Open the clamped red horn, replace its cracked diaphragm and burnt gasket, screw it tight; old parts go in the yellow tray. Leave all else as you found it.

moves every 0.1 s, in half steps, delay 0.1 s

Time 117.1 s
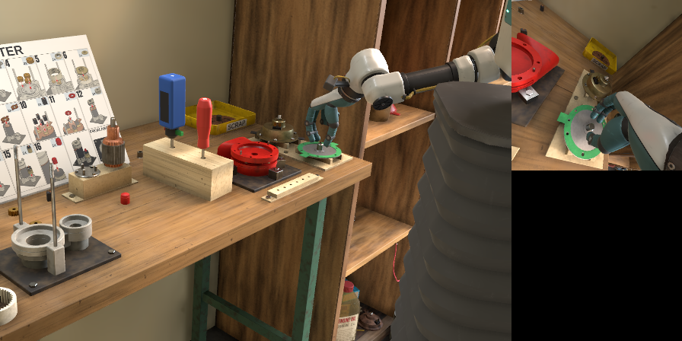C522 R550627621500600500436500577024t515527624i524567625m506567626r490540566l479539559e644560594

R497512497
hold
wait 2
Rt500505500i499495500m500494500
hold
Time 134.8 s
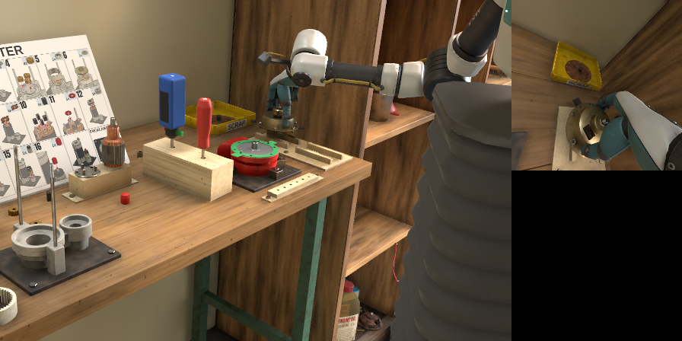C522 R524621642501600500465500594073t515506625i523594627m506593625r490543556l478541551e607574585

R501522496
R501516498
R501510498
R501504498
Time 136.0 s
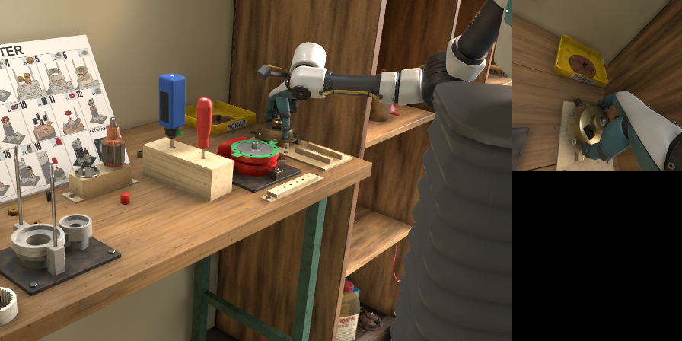C522 R524628642501600500464500593073t514506625i523594627m506593625r490543556l478541551e606575582

hold
hold
hold
hold
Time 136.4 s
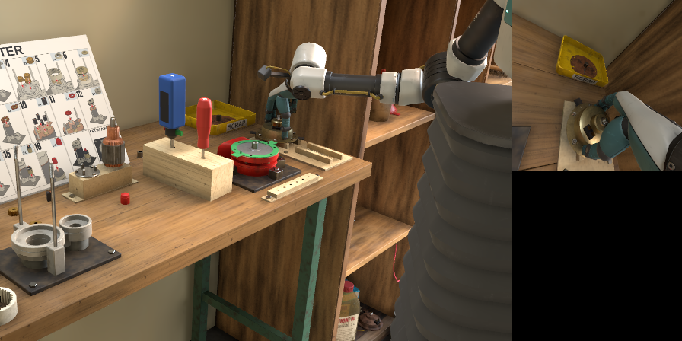C522 R524628641501600500463500593073t514506625i523594627m506593625r490543556l478541551e606575582

R503502500500502500500
R503500503501504498500
R503496503
R503492500500502500500
R501486498
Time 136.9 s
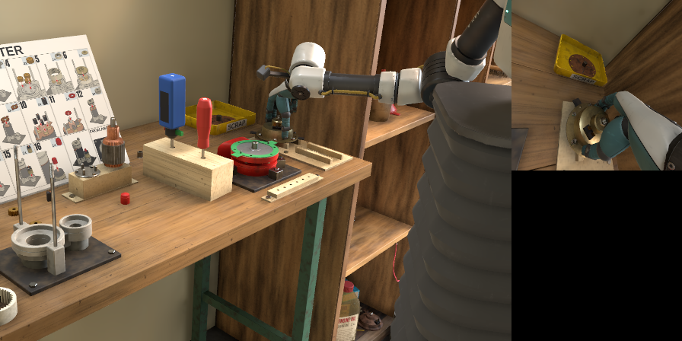C522 R525628642501600500465500594073t515506625i523594627m506593625r490543556l478541551e605575582

R501478498
R500470497
R500468497
R500468497
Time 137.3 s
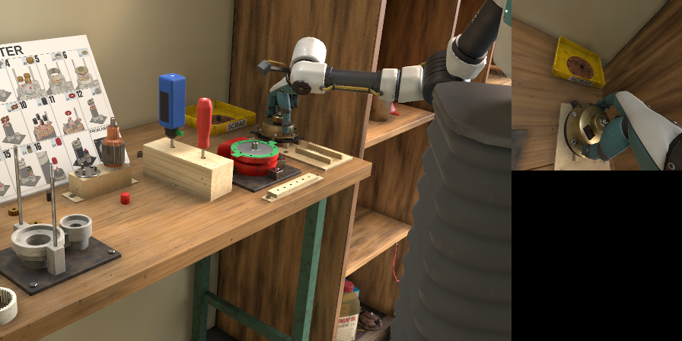C522 R524624642501600500465500594073t515506625i523594627m506593625r490543556l478541551e606575583

R501472498
R501480498
hold
hold
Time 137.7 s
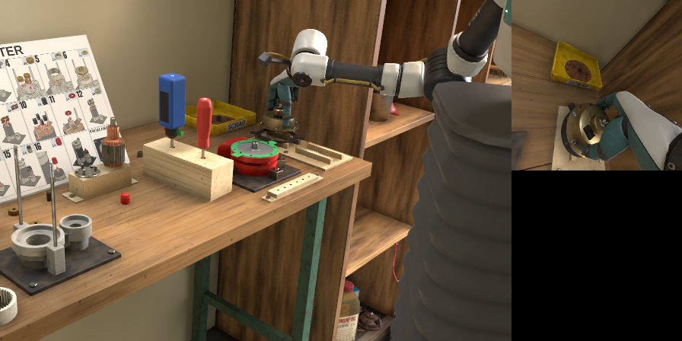C522 R525620642501600500465500594073t514506625i523594627m506593625r490543556l478541551e607574585

Rt503533495
R500492494500498500500
R498486485500492500500
R494476471501484498500
R491464452501474498500
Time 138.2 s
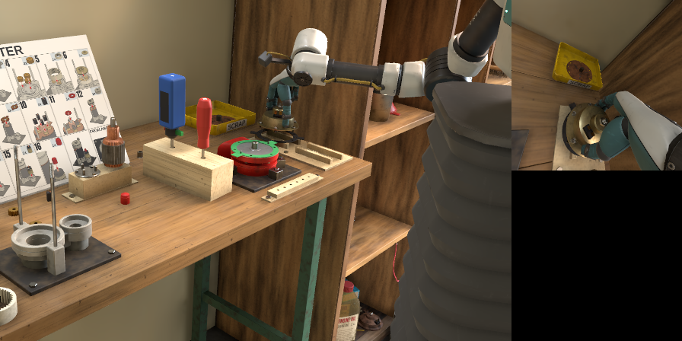C522 R524620641501600500463500593073t516506625i523594627m506593625r490543556l478541551e608574585

R487458439501466498500t500533496
R485462434500464500500
R484470436500462500500
R484482436500462500500
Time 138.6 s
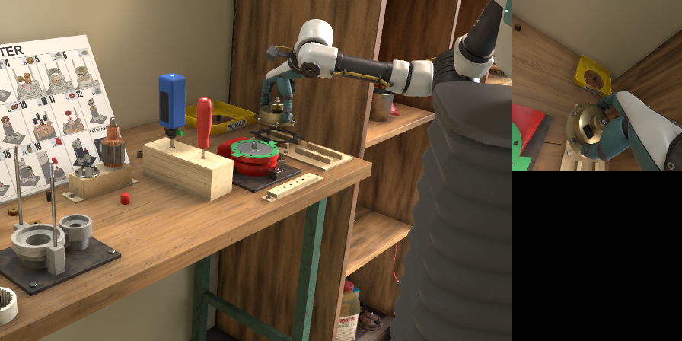C522 R522613629502600502443500582073t516506625i523594627m506593625r490543556l478541551e612574585

R483490437500462500500
R483494437500462500500
R482494439500464500500
R482496439499464502500
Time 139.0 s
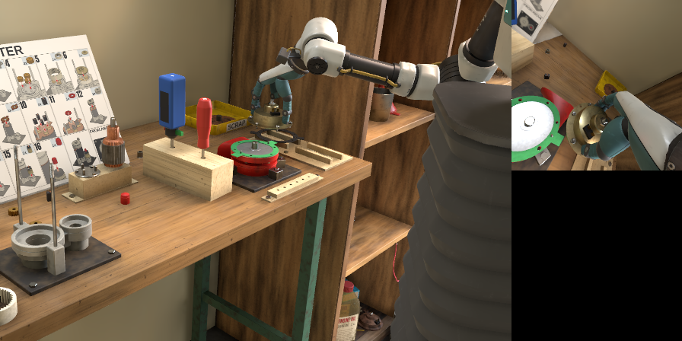C522 R518611616502600503421500562073t516506625i523594627m506593625r490543556l478541551e614577582

R481494436499462502500
R483494437500462500500
R483494437500464500500
R483500443500468500500
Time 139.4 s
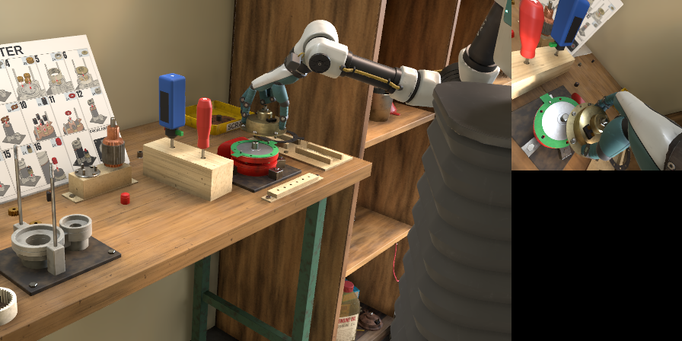C522 R514611603501600503407500537073t516506625i523594627m506593625r490543556l478541551e613580577

R485506450500474500500t499533495
R489514464499484502500
R493518478
R496512489
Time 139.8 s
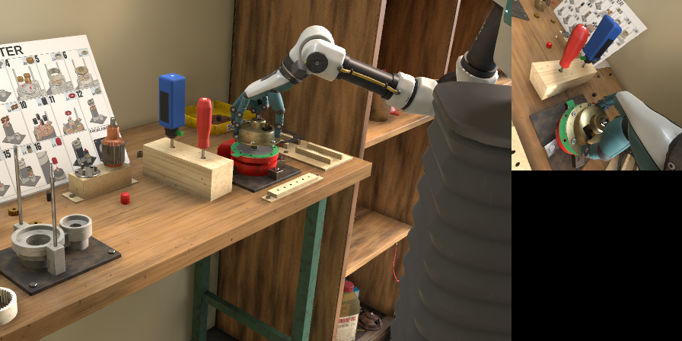C522 R510613592500600503402499519073t515506625i523594627m506593625r490543556l478541551e610583570

R500500494500500500500
R501494498
hold
hold
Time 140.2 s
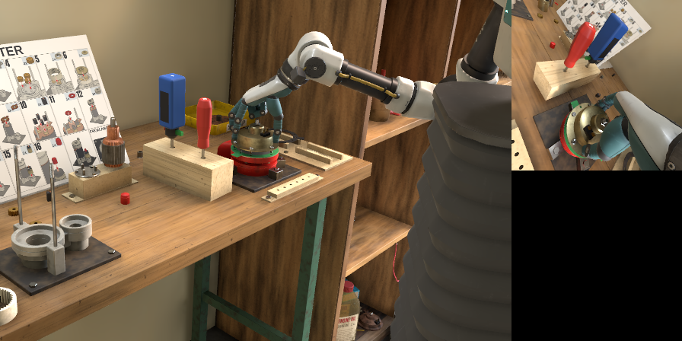C522 R510616591500600503402499518073t514506625i523594627m506593625r490543556l478541551e610583568

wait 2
R500496497
R500496497500502497500
R501496498
R501498498
Rt502533496
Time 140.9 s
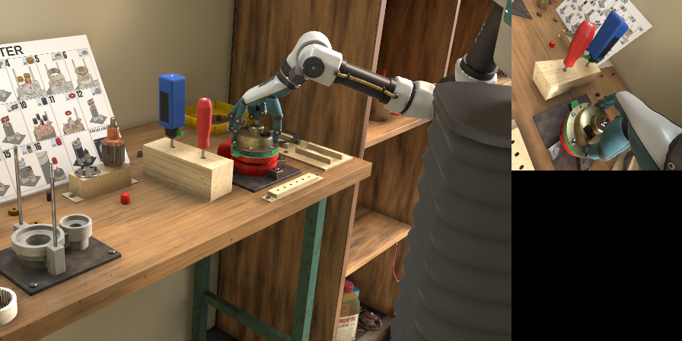C522 R510616591501600502402501519073t514506625i523594627m506593625r490543556l478541551e609584568

R500498497
R500498497
R500498497
hold
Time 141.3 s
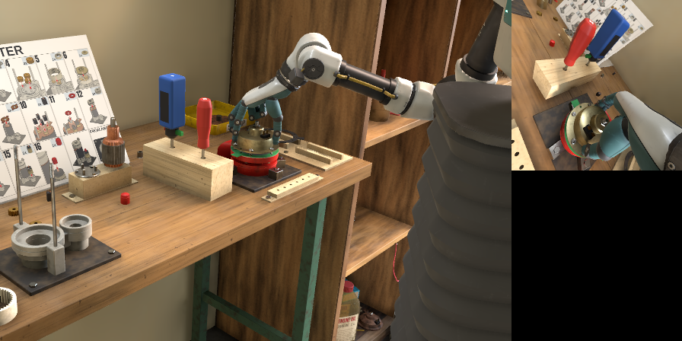C522 R510617591501600502402501519073t515506625i523594627m506593625r490543556l478541551e609584568

hold
hold
R503490497
R503488497
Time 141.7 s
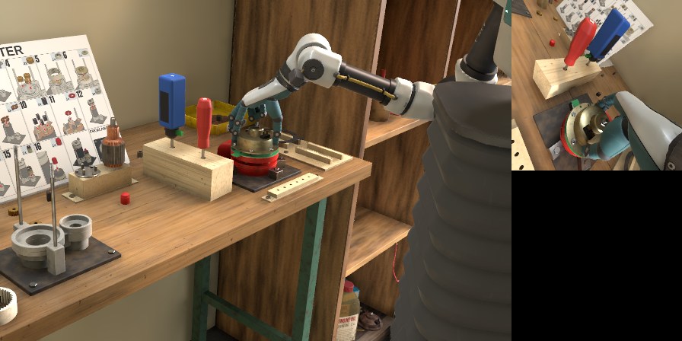C522 R510617591501600502402501519073t515506625i523594627m506593625r490543556l478541551e609584568

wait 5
R500494497
hold
hold
hold
R500496497
hold
